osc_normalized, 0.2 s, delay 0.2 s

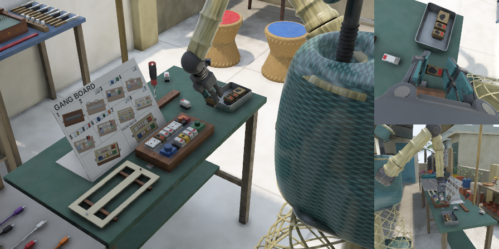R 552 -267 924, -11 -51 -85, -98 20 0, 40. Base. Camera -110 1146 1905, 39 -71 -59, -88 -47 -2

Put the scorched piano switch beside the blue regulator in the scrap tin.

[-0.020, -0.241, -0.034, 0.006, 0.001, -0.010, 0.44, 0.000, 0.000, 0.000]
